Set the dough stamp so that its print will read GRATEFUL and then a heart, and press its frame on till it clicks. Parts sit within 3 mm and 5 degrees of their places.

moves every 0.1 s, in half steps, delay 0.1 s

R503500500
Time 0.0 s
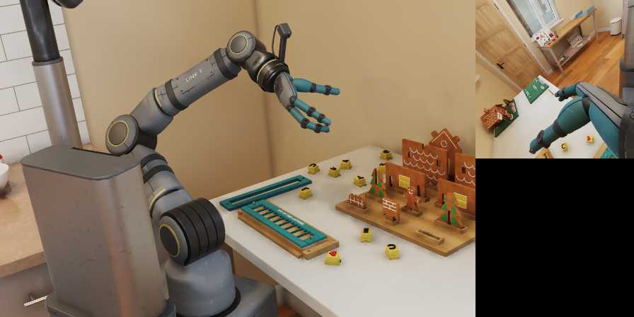C520 R535575511591537480467534412081t513490603i518589604m503590605e434592552

R502504506498498501500t500506501i500494501m500494500
R501510516492496503500t500511501i500489501m500488500
R498524536481492508500t500511501i500488501m500488500
R497538558467486516500t500512500i500489500m500488500
R493552578455478527500t500511500i500489500m500488500
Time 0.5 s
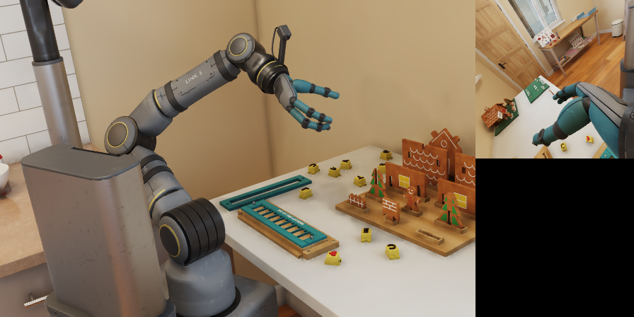C520 R535577514591538480468528409064t513501605i518577606m503578605e432595553

R494560592443470537500t500512500i500490500m500488500e451524478
R493562598436462547500t500507500i500493500e450512467
R494560597432456553500t501514498i500492499m500496499e451498458
R494558592434450556500t500501500i500497500m500498500e460492457
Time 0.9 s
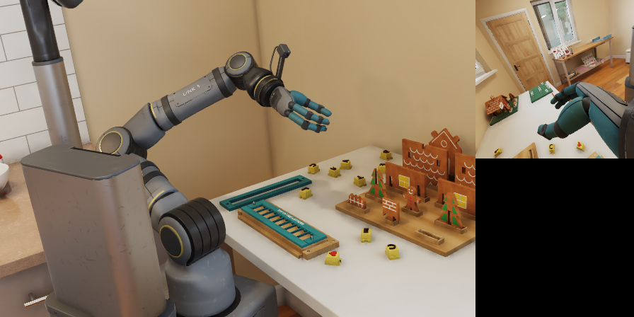C520 R533586528586548481481495402040t513513605i518565606m503565605e425599549

R495556587435446557500t500502500i500498500m500497500
R497552583439442560500t501515497i500488498m500493499
R497550580444438559500t500501500i500499500m500498500
R499548579446434559500
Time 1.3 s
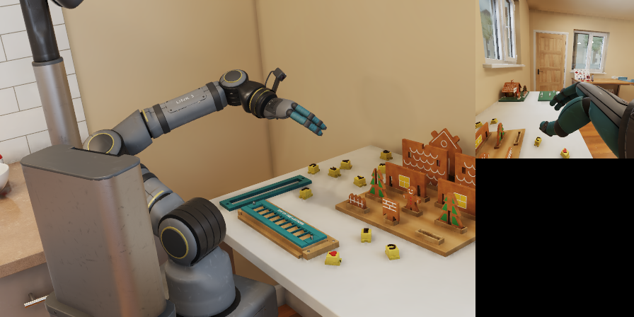C520 R532594540575564483510463407029t513520604i518560605m504561605e421597544

R498550577451430559500
R498550577455426558500
R497548576460422557500
R498550574466418556500
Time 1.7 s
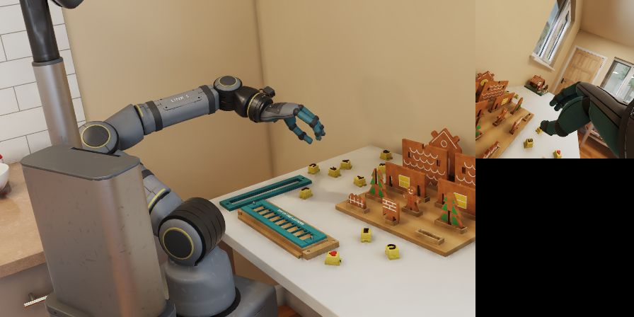C520 R530604553556582487559450436031t513518604i518561605m503561605e421586531

R499550576470416555500
R499552576475414552500
R499554579479412551500
R498558582484410548500
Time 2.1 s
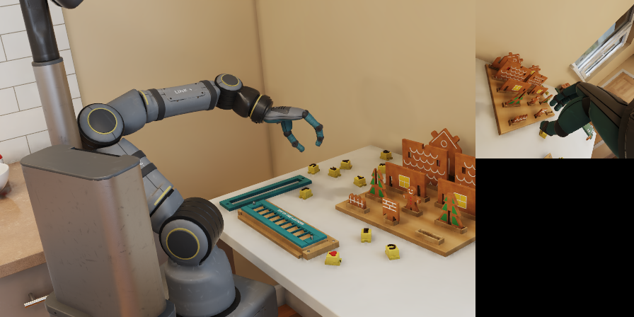C520 R529611564537592492588462472032t513517604i518561605m503561605e427576522

R498564582488410545500
R498572582493408542500
R498584582498408538500
R498594574500414532500
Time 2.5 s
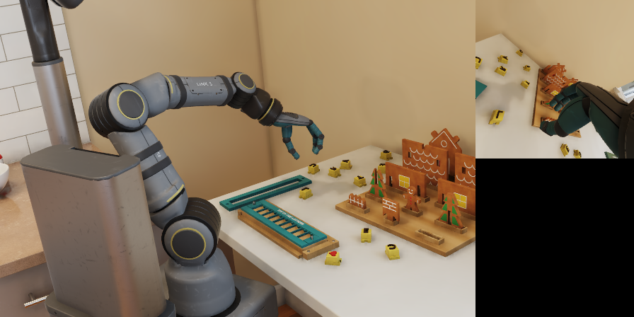C520 R527622578514599497596488526032t513517604i518561605m503561605e447564512

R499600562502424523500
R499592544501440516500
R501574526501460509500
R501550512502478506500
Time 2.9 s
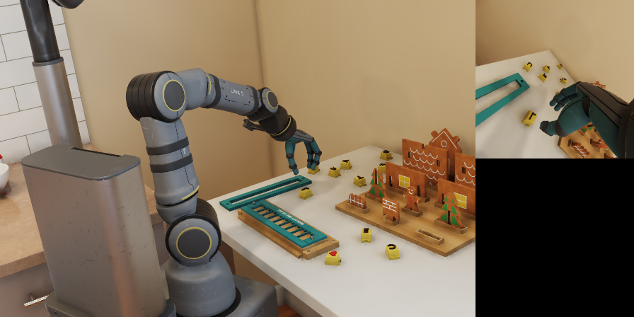C520 R526636587501600499579499561032t513517604i518561605m503561605e463561511

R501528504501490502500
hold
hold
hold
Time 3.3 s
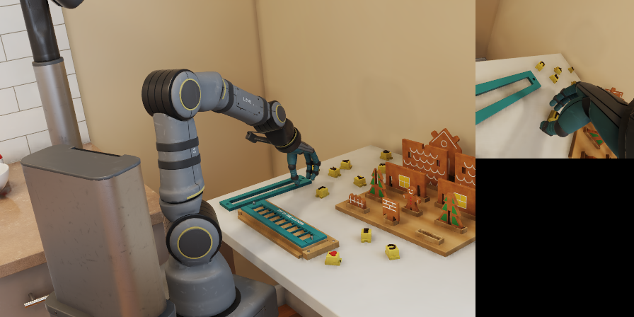C520 R526641588500600500575500566032t513517604i518561605m503561605e466561511

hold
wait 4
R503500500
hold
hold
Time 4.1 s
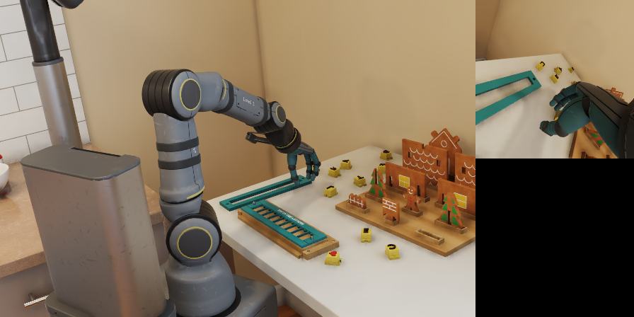C520 R526641588500600500575500566032t513517604i518561605m503561605e466561512

hold
R503488498
R510476498502500503500
R536470492511498509500
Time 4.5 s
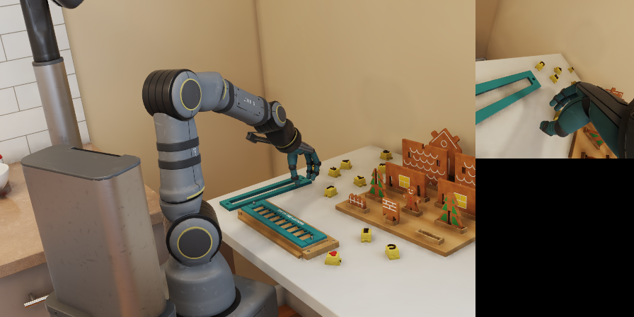C520 R526640588500600500575500566032t513517604i518561605m503561605e466561511

R566472486521498520500
R591488480530498525500
R602504478534498528500
R582520482527498520500
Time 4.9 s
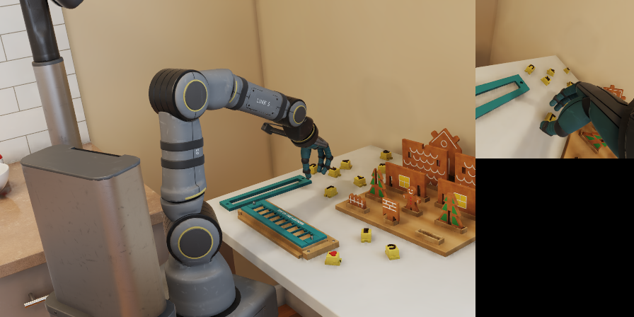C520 R535637587490599510574501567032t513517604i518561605m503561605e469561511

R552528488518500512500
R525524494
hold
hold
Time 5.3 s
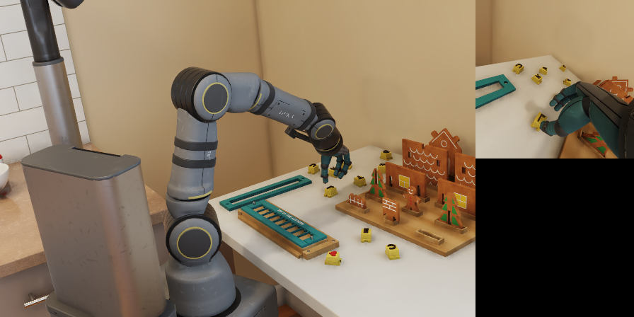C520 R543640585483597519574500567032t513517604i518561605m503561605e479562511

hold
hold
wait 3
R498514504
R495530506500498500500
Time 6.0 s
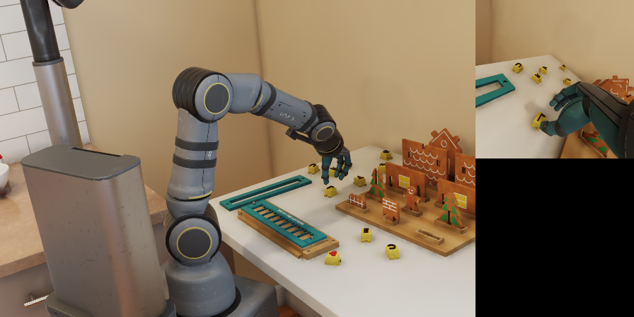C520 R543641585483597519574500567032t513517604i518561605m503561605e479563512

R494542509
R493542507t500502500i500497500m500497500
R495532506t500504500i500495500m500495500
R498522504t500504500i500495500
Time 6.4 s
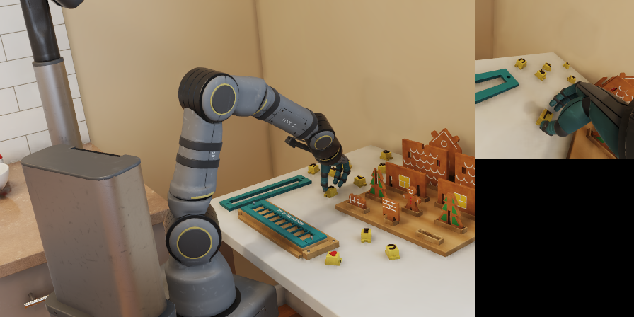C520 R542647586483597519574500568028t513519604i518559605m503559605e482563512

Rt500504500i500495500m500495500
Rt500504500i500495500m500495500
Rt500504500
Rt500503499i500498499m500499499
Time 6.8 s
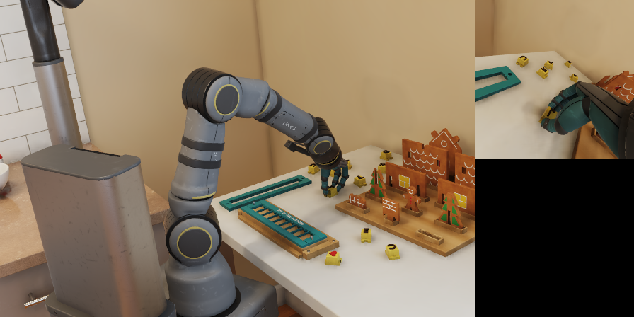C520 R542648587483597519574500568020t513522605i518554606m504554606e483564512

Rt501511497i500494498m500497499
Rt501518494i499489496m500495497
R500498500t501519494i499488496m500493498
R500488500500498500500t501519494i499487496m500492497
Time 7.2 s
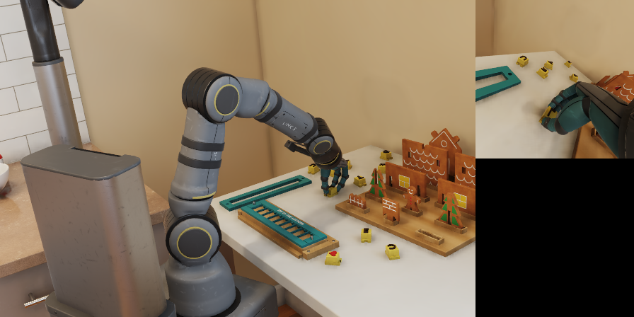C520 R542649587483597519574500568018t513524604i517553605m503555605e483564512

R500474500500494500500
R496456498501476494500
R490440497505454489500
R480432489505430482500
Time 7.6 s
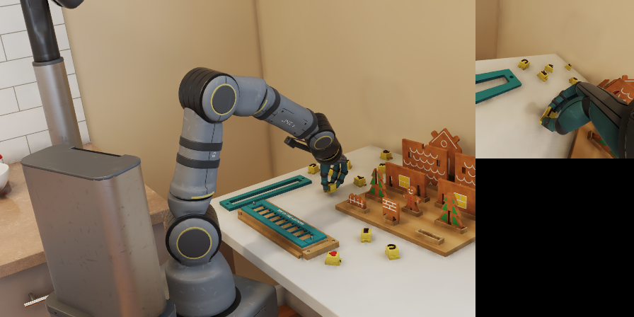C520 R541645586483597518570499572018t513524604i517553605m503555605e482563512

R470432485504414478500
R461442479503404476500
R454454476500398476500
R450466474497396478500
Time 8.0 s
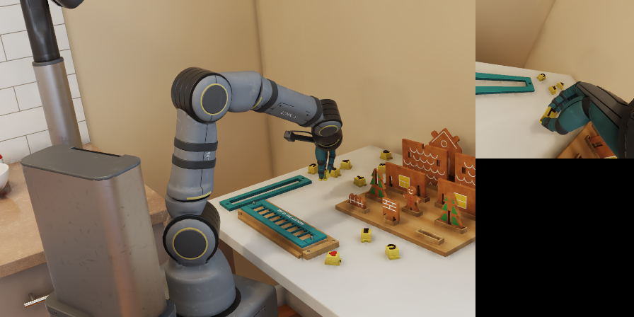C520 R536634583487598512525491596018t513524604i517553605m503554605e479562510

R449474472493396480500
R449482472492396481500
R449488472490396485500e532506497
R449492472488394486500e538508498
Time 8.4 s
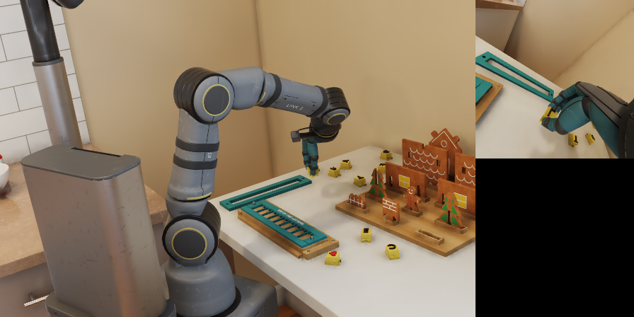C520 R528631579494600504470495595018t513524604i517553605m503554605e481563510

R449496472485396489500
R448498471484396491500
R448500471481396494500
R448500471481396497500
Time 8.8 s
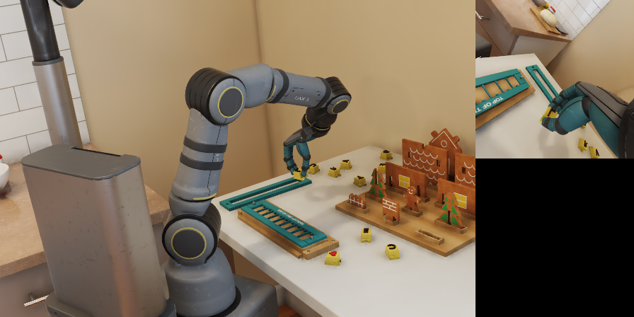C520 R521630575500600496429503571018t513524604i517553605m503554605e485564510

R448500471479396498500
R446502472478396500500
R445502470478398503500
R441506468476398507500
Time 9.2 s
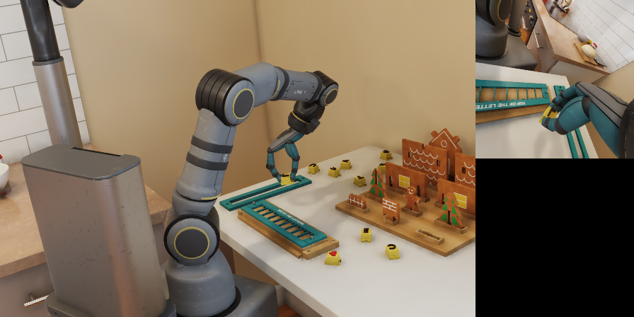C520 R513631569507599487403509522018t513524604i517553605m503554605e489565513

R437508466475400510500
R436516464478408510500
R442524465481418511500
R457530474487442509500
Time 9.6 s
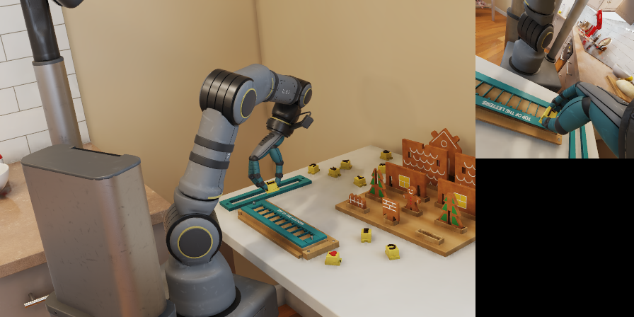C520 R503633563512597479407504465018t513524604i517553605m503554605e490566517

R475532486492464506500
R488526494497482502500t500518494
R496516498498492501500
hold
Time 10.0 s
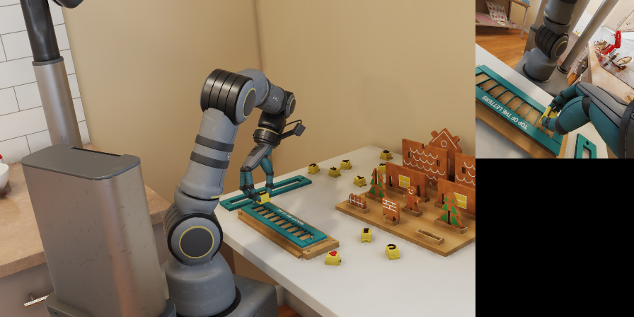C520 R500637561513597477413500450018t513524604i517553605m503555605e490567518

hold
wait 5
R504506499499500506500
R506516498498500511500
R506522498498500511500
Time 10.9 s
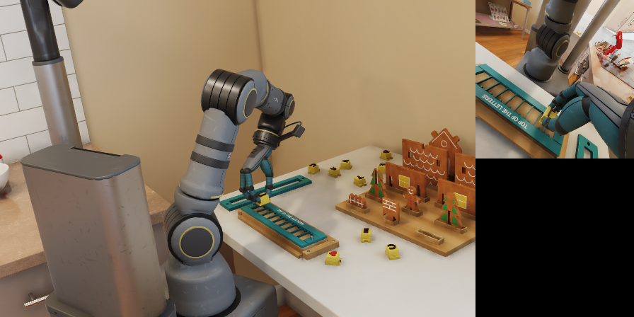C520 R500637561513597477414500450018t512524604i517553605m503555605e491567518

R503524498
R502522499
R500518500
R500516500
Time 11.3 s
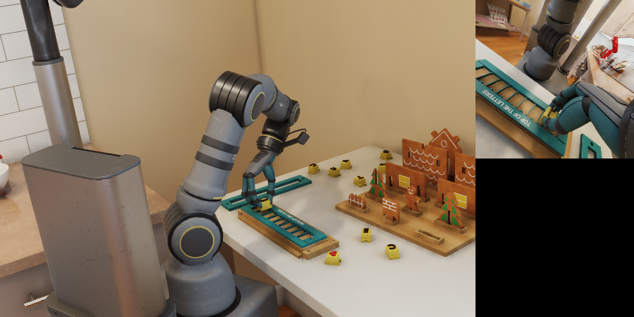C520 R500641561508597476414495450018t512524604i517553605m503555605e494569519

R500514500
hold
hold
hold
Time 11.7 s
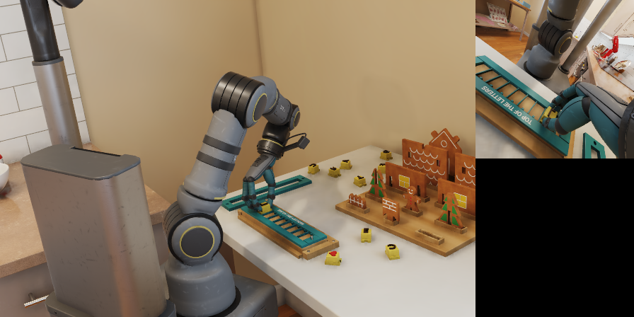C520 R500643561508597476414495450018t512524604i517553605m503555605e495569520

hold
R502502499t500514496i500491497m501493497
R502504499t500505499i500497499m500498499
Rt500499500i500501500m500501500
R503500500t500499500i500501500m500502500
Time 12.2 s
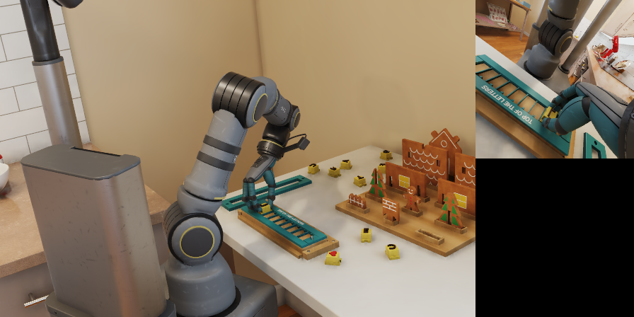C520 R500644561508597476414495450018t512523604i517553605m503555605e495569520

R503496500t500498500i500502500m500503500
R503492500t500497500i500502500m500503500
R500482500t500494500i500507499m500507500
R500472500500504500500i500506500m500505500
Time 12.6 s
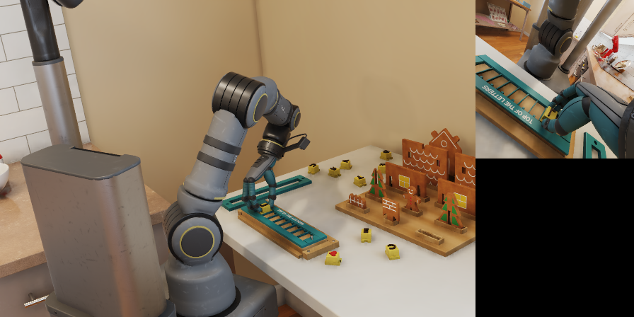C520 R500643561508597476414495450024t512521604i517557606m503558605e495569520

R503462500504522495500t500497500
R507458500506544491500
R516460501511564488500i501500500
R518468502512572486500
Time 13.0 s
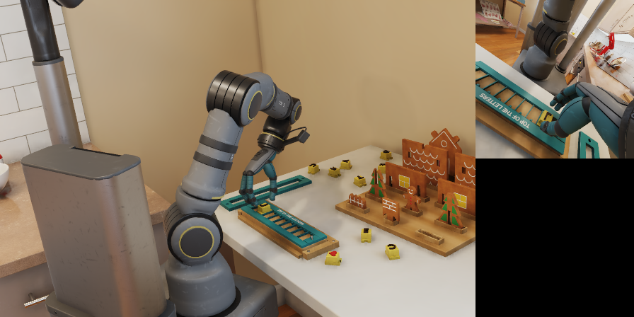C520 R500638561508597477410497457033t512517604i517562606m503562605e492567518

R519478503512564489500
R514488502509548491500
R511494502505528497500
R506498501503514498500
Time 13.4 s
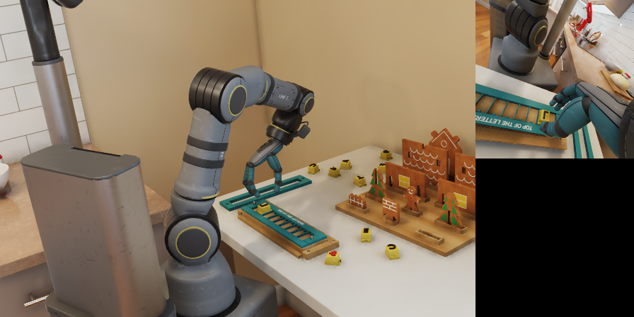C520 R503634561507598480401505490033t512517604i518562605m503562605e485564514

hold
hold
hold
B500500499
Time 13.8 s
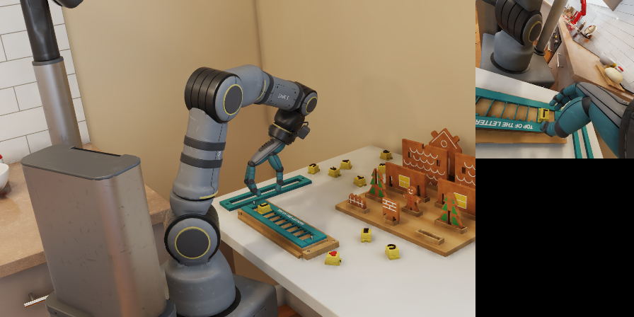C520 R503634562507598481400506496033t512517604i518562605m503562605e484564513

B501498491
B502494477
B503489460
B504485446
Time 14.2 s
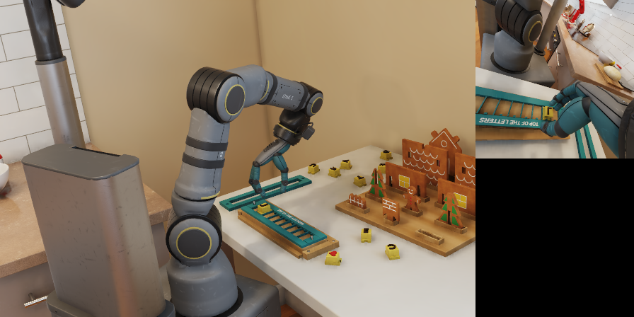C520 R507634559506598481400506500033t512517604i518562605m503562605e486564512

B505483435
B505481429
B505481427
B505481431
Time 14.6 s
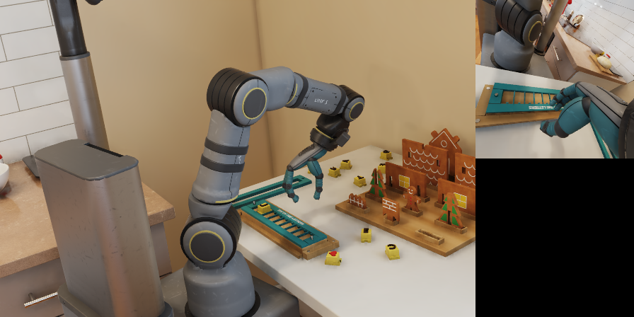C520 R528634543502598480403506522033t512517604i518562605m503562605e498564501

B504484439
B503487451
B502491466
B502496483
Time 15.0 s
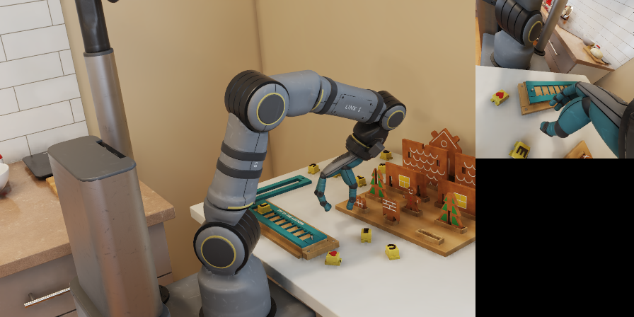C520 R540634530499598481407506536033t512517604i518562605m503562605e504564493

hold
hold
hold
hold
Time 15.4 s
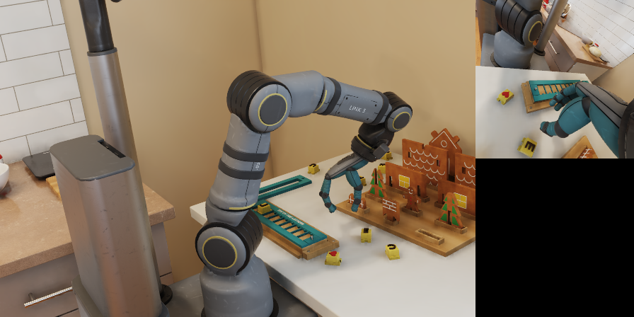C520 R541634529499598480407506536033t512517604i518562605m503562605e504564493

R504498499502508499500
R506498498502520496500
R512496496504540492500
R518496495508560490500
R524496493511580488500
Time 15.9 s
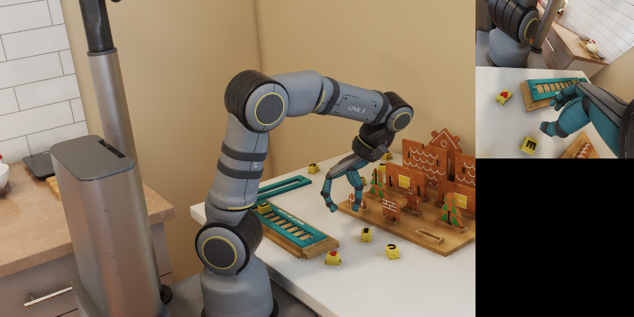C520 R541634529499598482410507544033t512517604i518562605m503562605e502563493

R530498491514596485500
R533502491514604485500
R533506491515608487500
R533510491515610490500
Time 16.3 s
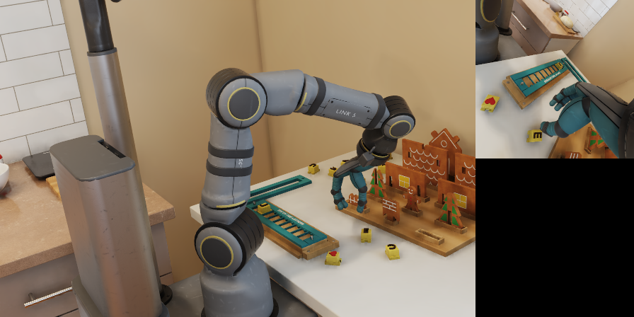C520 R546634529499599489446508583033t512517604i518562605m503562605e490561496

R530518491515608490500
R527524493513602494500
R520530493511592495500
R512532496508570497500e457506533
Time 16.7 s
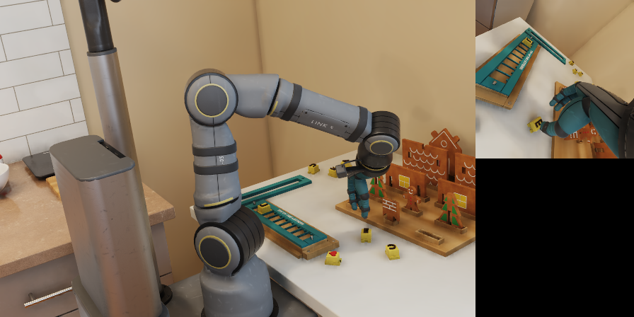C520 R550636528499600497493503600033t512517604i518562605m503562605e482561499

R507530495503548498500
R503522498
R502512499500512500500
hold
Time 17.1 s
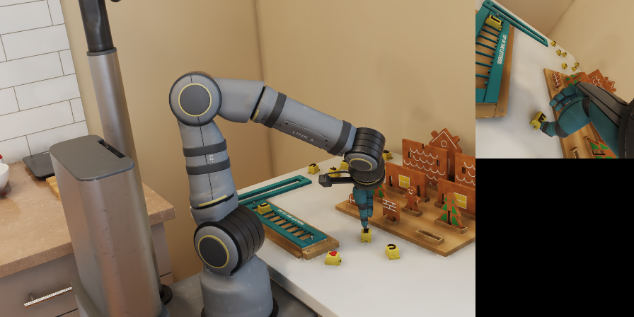C520 R551641528500600500525500597033t512517604i518562605m503562605e477562503

hold
hold
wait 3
R503514500
R501526502
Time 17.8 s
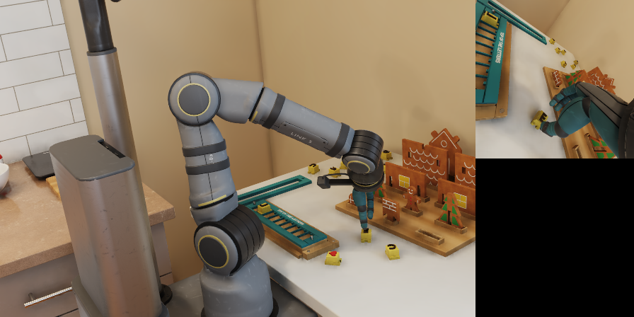C520 R551641528500600500526500596033t512517604i518562605m503562605e477562503

R501536502
R500536500t501502500i500497500m500497500
R502528499t501508500i500495500m500492500
R502520499t500509500i500495500m500495500
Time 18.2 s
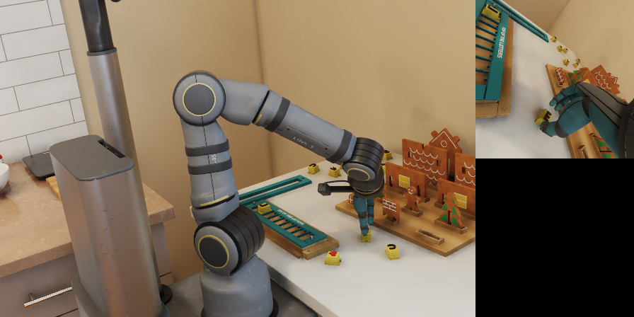C520 R551646528500600500526500596032t512517604i518561605m503562605e479561502

Rt500503500i500495500m500495500
Rt500503500i500495500m500496500
Ri500497499m500499499
Rt501511497i499494498m500498499
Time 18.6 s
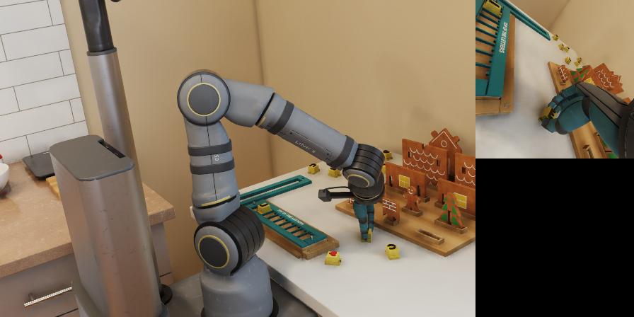C520 R551648528500600500526500596020t513523604i518555606m503555605e481561501

Rt502519494i499490496m501496498
Rt502519493i499489496m501495498
R501498502t502519494i500488496m500493498
R500488500500498500500t502518494
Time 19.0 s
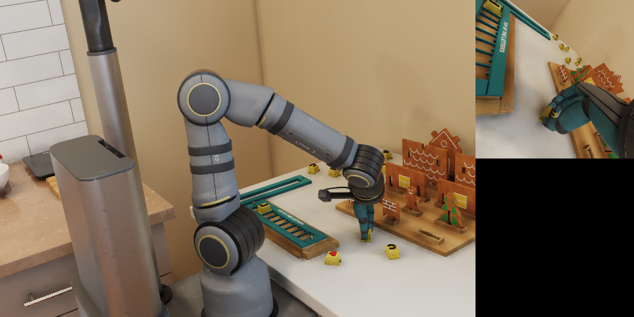C520 R551648528500600500526500596017t513525604i517555605m504555605e481561501

R500472500500492500500
R494450502502472496500
R486434505505450489500
R472430509508430477500
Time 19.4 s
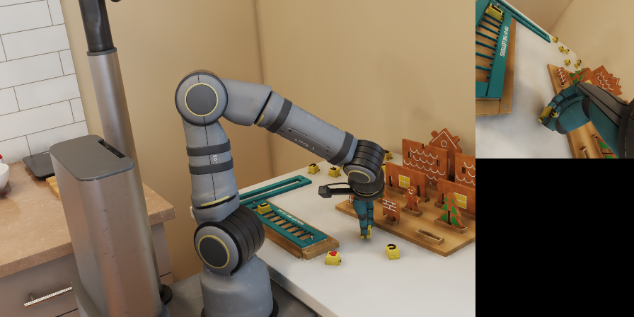C520 R551645528501600500522500597017t513525604i518554605m503555605e479561502

R460434513510416466500
R449446518512408458500e457510515
R442458521510404454500e456510514
R437470525504400461500e462508509
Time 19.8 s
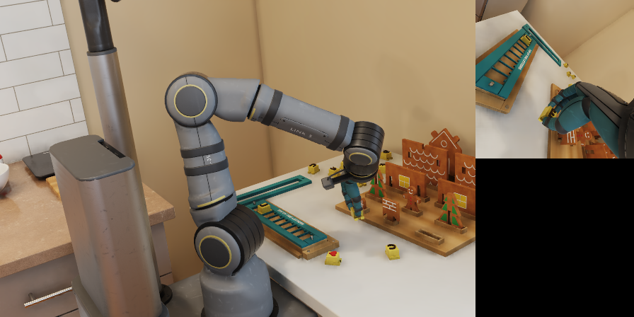C520 R545634530517598509476495597017t513525604i518554605m503555605e472562504

R435480526497398468500e474506501
R436488527490396475500e485504496
R436492527485394479500e490502492
R435494529483394480500e490500492
